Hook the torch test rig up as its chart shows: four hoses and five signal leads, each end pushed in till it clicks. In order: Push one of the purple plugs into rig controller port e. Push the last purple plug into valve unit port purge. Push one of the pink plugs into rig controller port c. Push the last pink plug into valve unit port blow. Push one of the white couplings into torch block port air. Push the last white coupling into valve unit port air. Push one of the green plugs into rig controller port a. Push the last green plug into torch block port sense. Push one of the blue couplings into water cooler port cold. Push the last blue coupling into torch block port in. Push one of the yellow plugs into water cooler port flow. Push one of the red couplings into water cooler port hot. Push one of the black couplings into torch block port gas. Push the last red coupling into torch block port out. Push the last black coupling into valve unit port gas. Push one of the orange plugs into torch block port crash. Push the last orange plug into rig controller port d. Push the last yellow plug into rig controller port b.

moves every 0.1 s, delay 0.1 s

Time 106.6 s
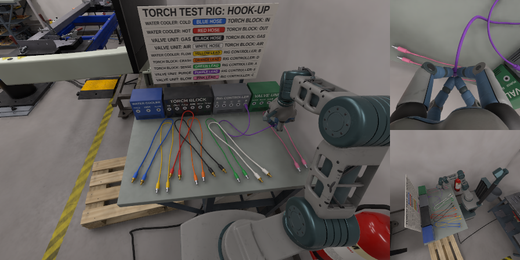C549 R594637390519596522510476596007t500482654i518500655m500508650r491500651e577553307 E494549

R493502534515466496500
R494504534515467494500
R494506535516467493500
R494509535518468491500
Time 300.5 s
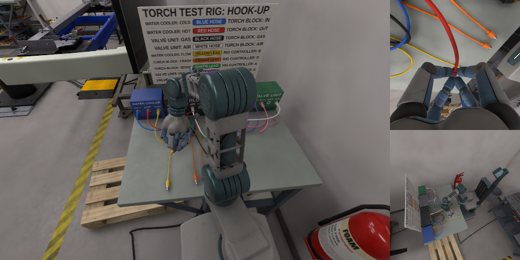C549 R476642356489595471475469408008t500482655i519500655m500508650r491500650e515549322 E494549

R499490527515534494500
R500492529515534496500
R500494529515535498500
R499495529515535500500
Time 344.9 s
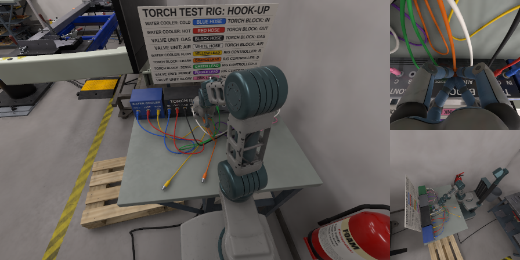C549 R506645418492580559422458547006t500484654i517500655m500508651r491500651e529549322 E494549

R499509511
R500504503501499500500
R500501500t500520488i468500477m500479484r521500484
Rt500515492i475500484m500486490r514500490
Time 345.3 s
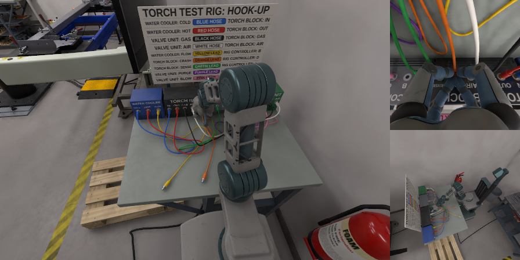C549 R506649422492579560423457547006t500484654i517500655m500508651r491500651e527551330 E494549

Rt500509496i483500490m500493496r507500496
Ri484500491m500494497r506500497
Rr507500496
hold
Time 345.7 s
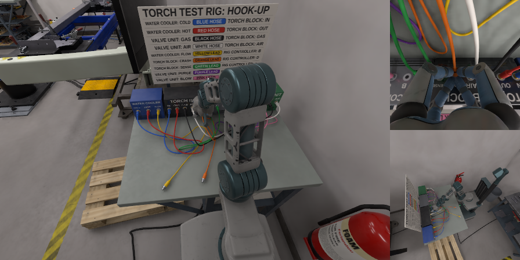C549 R505649422492579560423457547009t500482655i518500656m500510652r490500652e527551330 E494549

hold
R500500501
R500500503
R500500505
R500500505
R500500505
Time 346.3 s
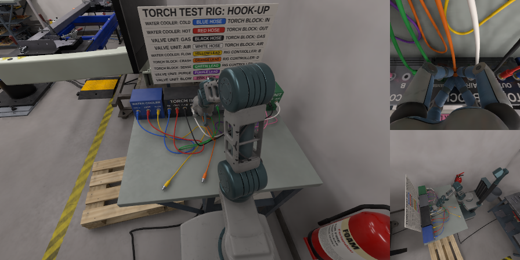C549 R505649423492579560423457547009t500482655i518500656m500510652r490500652e526551331 E494549

R499500504
R499500503t500509496i485500492m500491495r509500495
R500500503t500511495i482500490m500489494r511500494
R500500503t500514493i478500487m500485491r515500491
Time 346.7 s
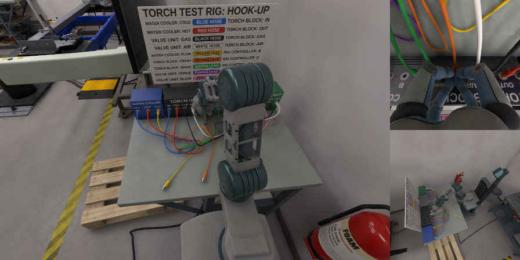C549 R505649425492579560423457547007t500484655i516500654m500510652r490500652e526552332 E494549

Rt500517490i474500483m500481487r519500487
Rt500520488i470500480m500478484r522500484
Rt500522485i467500475m500475480r525500480
Rt500525483i464500471m500472476r528500476
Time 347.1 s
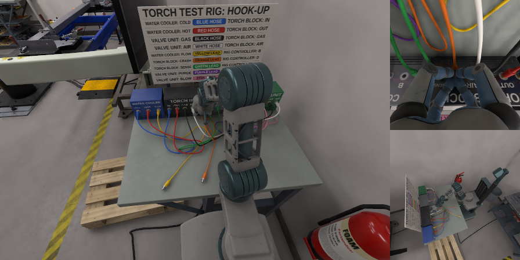C549 R505649425492580560423457547006t500484655i515500655m500508651r491500651e526552332 E494549

R500499503r528500477
R500499504
R500499505
R500499506
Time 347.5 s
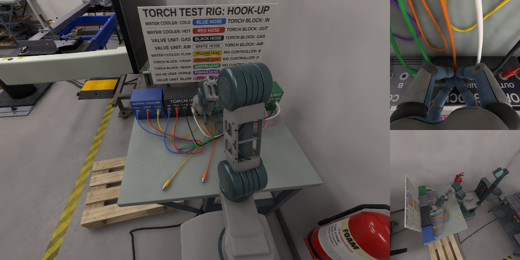C549 R505649425492580560423457547005t500484655i515500655m500508651r491500651e526552333 E494549

R499499507
R499499508
R499499509
R499499510
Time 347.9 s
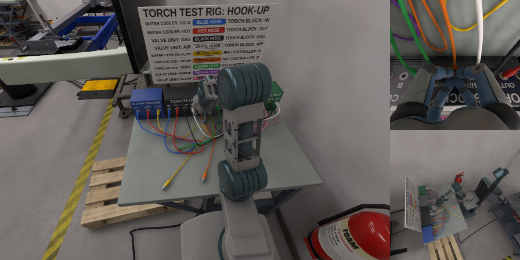C549 R505649426493580559423458548006t500484655i516500655m500508651r491500651e526552334 E494549

R499499511
R499499512
hold
hold
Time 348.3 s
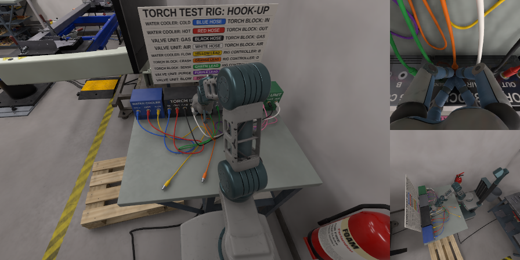C549 R505649427492580559423458547005t500484655i516500655m500508651r491500651e526552334 E494549

R500500506
hold
hold
R500500507
R500500508
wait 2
R499500509
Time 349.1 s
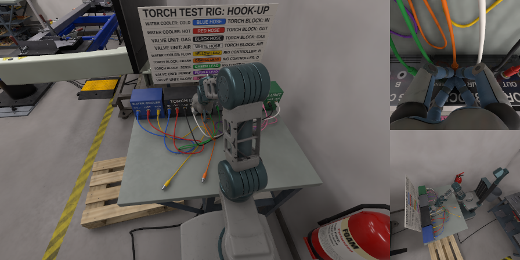C549 R505649428492580559423458548006t500484655i516500655m500508651r491500651e526553335 E494549

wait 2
R500500509506500501500
R500501508509500501500
R500501507510501501500
R500501507510501501500
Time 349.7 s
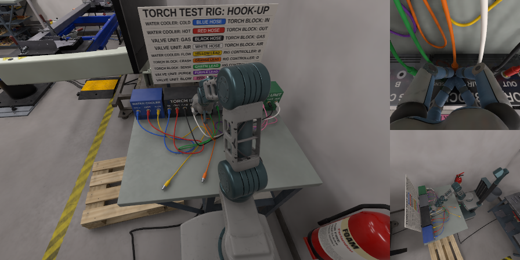C549 R505649428492578563423455545005t500484655i516500655m500508651r491500651e526552335 E494549

R500501507507500501500
hold
hold
R499501508505500500500
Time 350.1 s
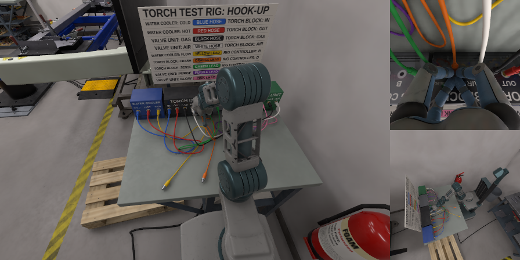C549 R505649428491573568424451542005t500484655i516500655m500508651r491500651e525552334 E494549

R499502507507500500500
R500501508506500501500
R500501508
hold
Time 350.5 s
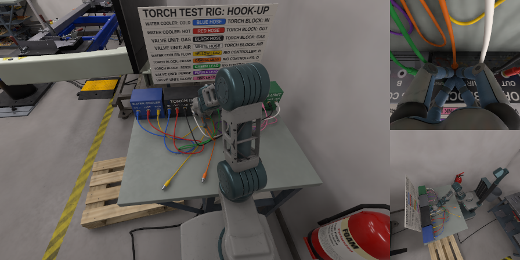C549 R505649428491569571424449540005t500484655i516500655m500508651r491500651e525552334 E494549

hold
R499500510496500499500
R499499511489500499500
R499498512486501499500
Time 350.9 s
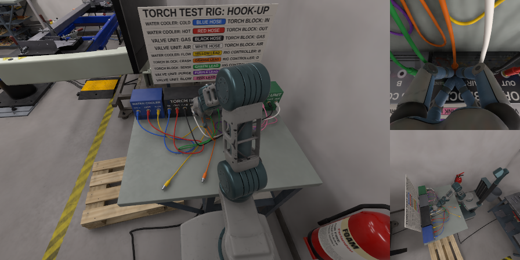C549 R505649428491572569423451541005t500484655i516500655m500508651r491500651e525552334 E494549

R499498511487500499500
R499498509493500499500
hold
R499500509
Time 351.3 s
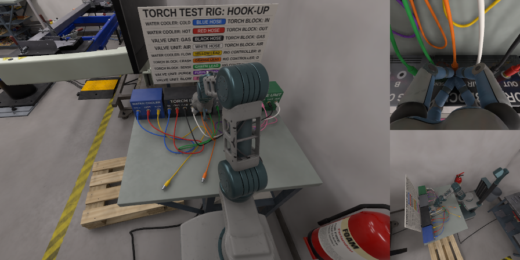C549 R505649428493583555423461550005t500484655i516500655m500508651r491500651e525553336 E494549

hold
hold
R500501508505496501500
R501501506511493501500
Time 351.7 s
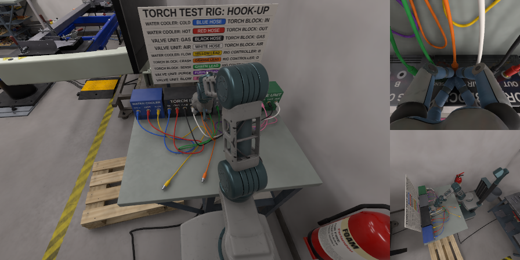C549 R505649429493582557422460549005t500484655i516500655m500508651r491500651e525553336 E494549

R500501506509498501500
R499501506503506501500
R498501507501509500500
R498500506501509500500
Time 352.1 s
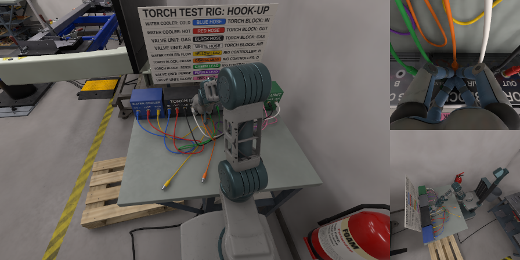C549 R505649428492577564423454545005t500484655i516500655m500508651r491500651e526552335 E494549

R499500506501506500500
R499500506
hold
hold
R500500506501497500500
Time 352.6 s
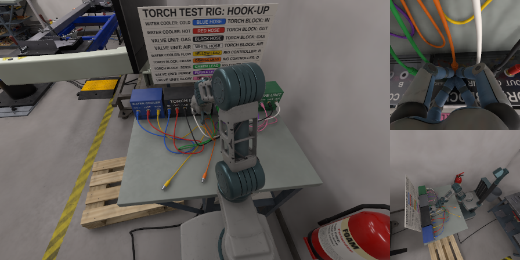C549 R505649428496577564426455551005t500484655i516500655m500508651r491500651e523553334 E494549

R500500506501493500500
hold
R500500506
hold
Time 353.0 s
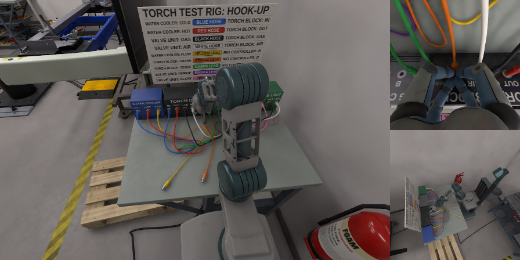C549 R504649428493577563423455546005t500484655i516500655m500508651r491500651e525553335 E494549

hold
R500501501500500500500
hold
hold
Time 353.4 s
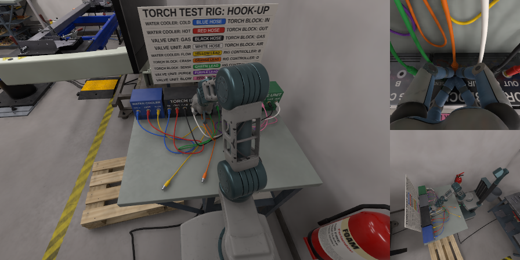C549 R505649428493578563423456546005t500484655i516500655m500508651r491500651e525552334 E494549

hold
R500500500500500500500
hold
Rr527500477
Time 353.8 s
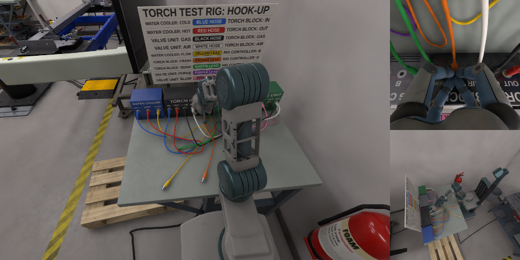C549 R505649428493578563423456547005t500484655i516500655m500508651r491500651e525552334 E494549

Rm500474476r526500477
Rt500524484i464500472m500475478r525500478
Rt500515490i474500482m500486488r514500488
Rt500499499i496500497m500507502r494500502
Rt500489503i510500503m500521507r479500507
Rt500487503i513500503m500522507r479500507
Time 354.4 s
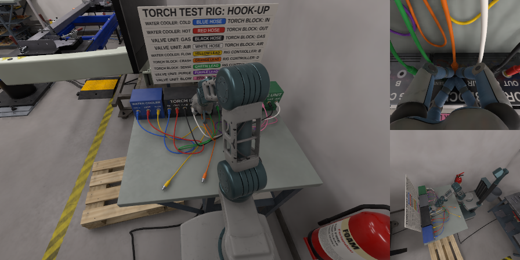C549 R505649428493578563423456546007t500484654i516500655m500510650r490500650e525552334 E494549

Rt500487504i515500504m500521507r480500507
Rt500495501i509500502m500518506r482500506
Rt500499500i502500500m500518506r483500506
Rt500502499m500518506r482500506
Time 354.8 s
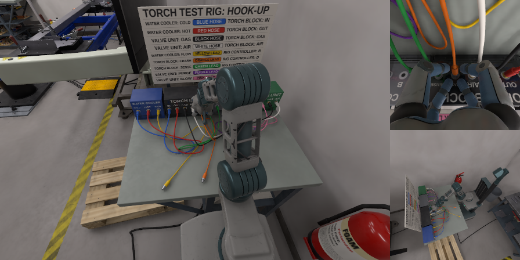C549 R505649427493578562423456547031t500470658i529500658m500520654r480500654e525552334 E494549

Rm500519507r482500507
Rt500501500i499500500m500519507r481500507
R499500507503500501500m500520507r481500506
R499502506506499501500m500520506r480500506
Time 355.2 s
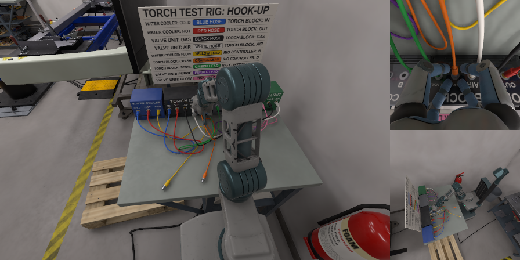C549 R505649426493578562423456547032t500472657i529500657m500523655r477500655e525552334 E494549

R500503501506499501500m500521506r480500506
R501503498504500500500m500521506r480500506
R501501499503500500500r482500505
hold
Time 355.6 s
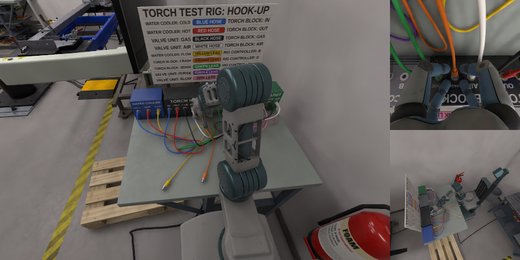C549 R505650424492574567423452543040t500472657i528500657m500530658r470500659e525552332 E494549

Rr489500502
Rm500510502r491500502
Rm500509502r492500501
Rm500507501r493500501
Rm500506501r494500501
Rm500505501r495500501
Rt500501500i499500500m500502500r498500500
Rt500512500i488500500m500486499r514500499
R499500505m500484499r516500499
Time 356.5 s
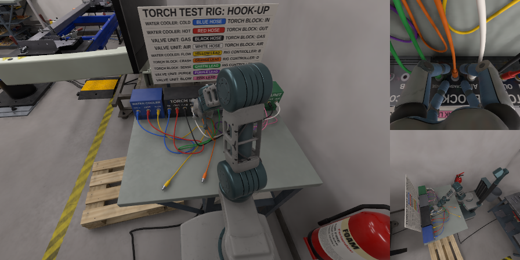C549 R505650424492573568423452542042t500472657i528500657m500533659r467500659e525551331 E494549

Rt500511500i488500500m500485499r515500499
Rt500506497i490500495m500489495r510500495
Rt500518489i473500483m500476484r523500484
Rt500528480i459500468m500466472r534500472
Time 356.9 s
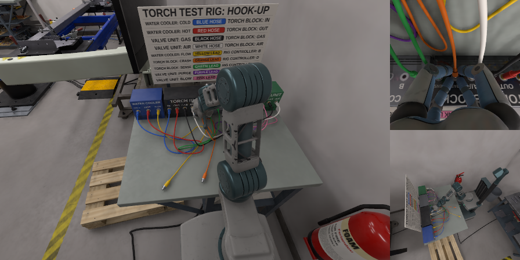C549 R505650425492573568423452542018t500480659i521500659m500517657r483500657e525552332 E494549

Rt500529480i458500466m500469474r531500474
Rm500473477r528500477
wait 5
R500498503
R500497505
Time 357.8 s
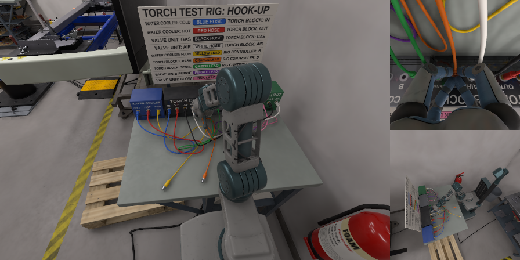C549 R505651425492573568423452542007t500482656i519500657m500508651r491500651e525552332 E494549

R500497507
R499497509
R499497510
R499497511
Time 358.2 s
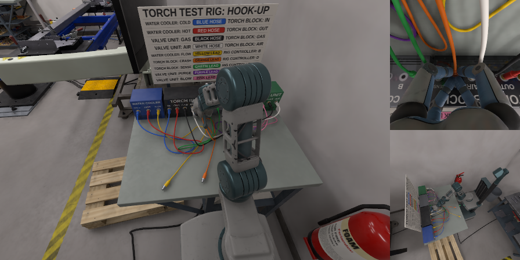C549 R505650426492574567423453543007t500482656i519500657m500508651r491500651e525552333 E494549

R499498512
R499499511
R499498509
hold
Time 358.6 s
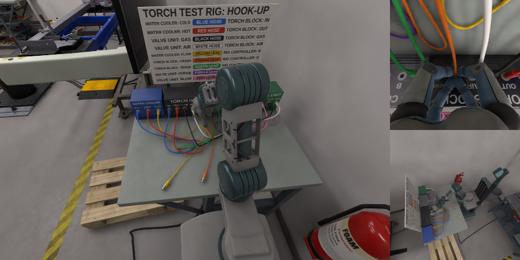C549 R505650427492574567423453543007t500482656i519500657m500508651r491500651e525552334 E494549

hold
R500498505t500520488i468500479m500480485r520500485
R500498501t500506497i490500495m500494496r506500496
R500498499t500499500i501500500m500501500r499500500
R500496497t500497500i503500500m500503500r497500500
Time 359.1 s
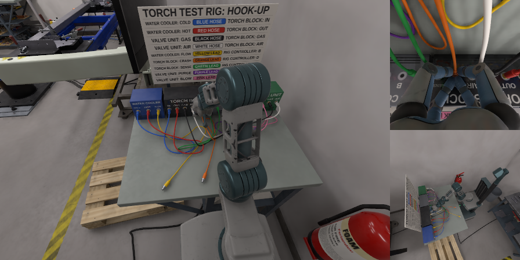C549 R505650426492574567423452543008t500481656i520500657m500509651r491500651e525552333 E494549

R501490493t500497500i503500500m500503500r497500500
R501482487499499500500i502500499
R501475476497496497500m500503501r498500501
R502472466495491493500t500498500i502500500m500508503r493500503
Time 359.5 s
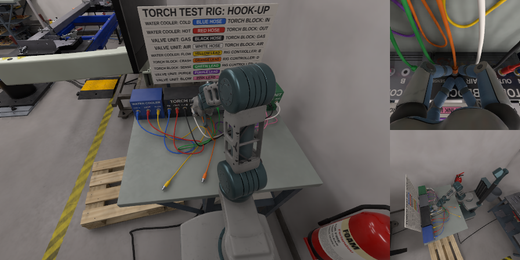C549 R505646423491573568423452542016t500478656i524500657m500513652r487500652e527550328 E494549

R501475462491483489500t500497500m500510504r491500504
R502482464487475486500t500497501i502500501m500510504r491500504
R501488466486471485500m500507503r493500503
R501490465486469486500
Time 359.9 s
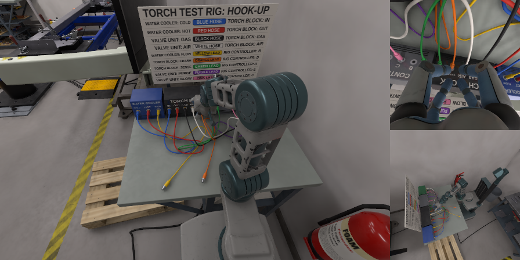C549 R506636409488582557409468527028t500475656i525500657m500521655r479500655e535547313 E494549

R500492464486468488500r497500501
R501494465486467490500m500502501
R501497465486467492500
R501498465487466494500
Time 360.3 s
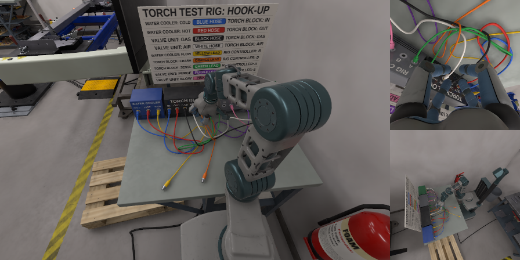C549 R507633393484593534402488487032t500474657i526500658m500525657r475500657e541547308 E494549

R501499464488466496500
R501500464488465498500
R501502465488465500500
R501503465488465501500
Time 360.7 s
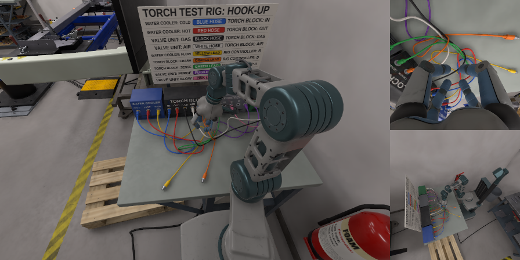C549 R507632377480598509418489444033t500474657i526500658m500526658r474500657e545547308 E494549

R500505464488465504500
R500506464488466506500
R501508465489466508500
R501509466489466510500
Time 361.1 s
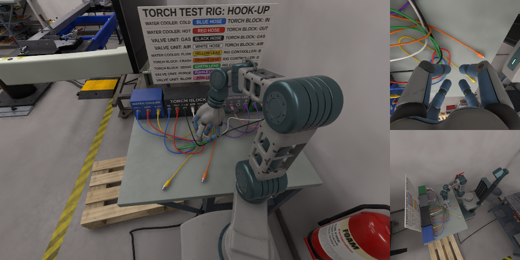C549 R508634362479596483455475414033t500474657i526500658m500526658r474500657e547547313 E494549

R501511466489467512500
R501513466489468514500
R500515466489469516500
R500517468489471517500
